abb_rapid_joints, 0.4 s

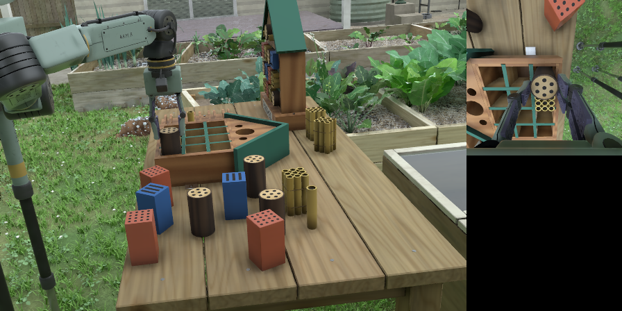R joints 79 108 -73 130 116 -91 -36, 559 -54 136, -1 0 -100, -100 0 1, 47. Torso joints 619. Base. Camera 638 -1190 505, 6 93 -37, 99 -9 -7
MoveAbsJ [79.4,108.5,-72.5,130.0,115.6,-90.9,-36.1], vmax, fine, tool0;
g_MoveTo 47.1;
Set_torso [618.7];
Set_base [0.0,0.0,0.0];

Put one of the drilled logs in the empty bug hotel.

MoveAbsJ [79.0,106.3,-77.3,132.4,110.7,-88.1,-35.0], vmax, fine, tool0;
g_MoveTo 38.2;
